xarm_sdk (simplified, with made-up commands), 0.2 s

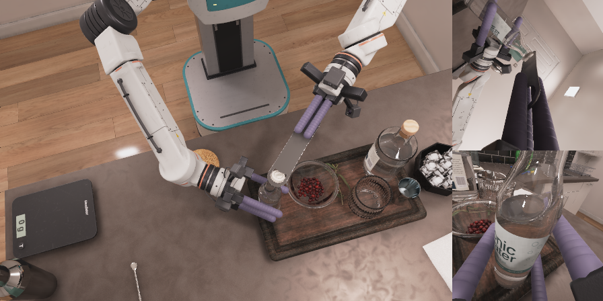R 887 -100 104, 60 78 -18, 52 -22 82, 72. L 784 -15 244, 63 -75 -19, 73 49 49, 9. Camera 1114 -216 967, -42 4 -91, 26 96 -8
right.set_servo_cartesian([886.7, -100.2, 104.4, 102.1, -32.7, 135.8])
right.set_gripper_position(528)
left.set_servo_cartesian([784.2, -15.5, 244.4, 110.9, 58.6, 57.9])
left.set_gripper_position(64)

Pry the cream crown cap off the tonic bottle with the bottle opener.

right.set_servo_cartesian([886.2, -99.9, 101.4, 102.1, -35.0, 135.8])
right.set_gripper_position(381)
left.set_servo_cartesian([781.9, -13.6, 240.6, 114.3, 58.1, 60.6])
left.set_gripper_position(2)
